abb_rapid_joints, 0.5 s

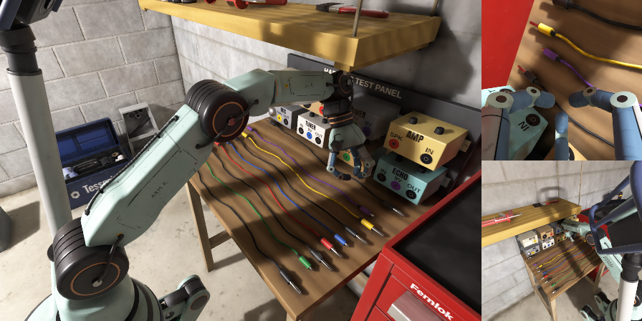R joints -1 36 54 -32 81 -79, 633 -116 47, -4 -52 -86, 5 85 -52, 22, tips 0 -19 133, 17 9 133, -16 9 133. Torso joints 8. Base. Camera 96 -428 535, 40 70 -60, 84 -53 -6
MoveAbsJ [-1.3,35.6,54.0,-31.7,81.1,-79.1], vmax, fine, tool0;
g_MoveTo 21.7;
Set_thumb [0.0,-18.7,132.7];
Set_index [16.5,9.1,133.0];
Set_middle [-16.5,9.3,132.8];
Set_torso [7.8];
Set_base [0.0,0.0,0.0];

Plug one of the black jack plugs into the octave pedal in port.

MoveAbsJ [5.9,33.8,60.6,-31.0,65.7,-94.8], vmax, fine, tool0;
g_MoveTo 22.2;
Set_thumb [0.0,-18.9,132.7];
Set_index [17.0,9.1,133.2];
Set_middle [-16.0,9.4,133.1];
Set_base [0.1,0.0,0.0];
